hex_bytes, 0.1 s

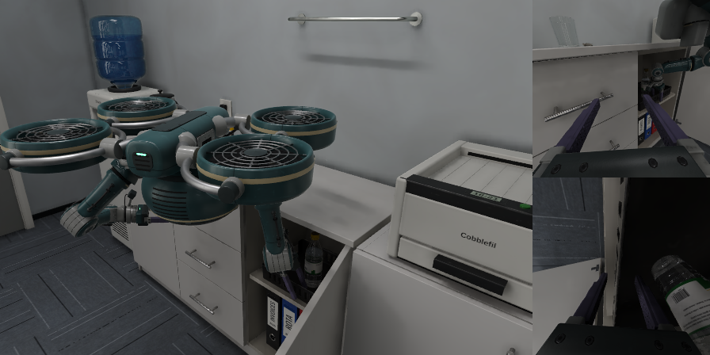R 117 893 1108, 36 93 -13, 67 -16 72, 50. L -330 657 1246, 97 11 22, 22 -2 -98, 80. Camera 1357, 0 38 92, 100 0 0

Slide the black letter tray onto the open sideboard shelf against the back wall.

80584F7E774C7FB8415EA800800800800800800000
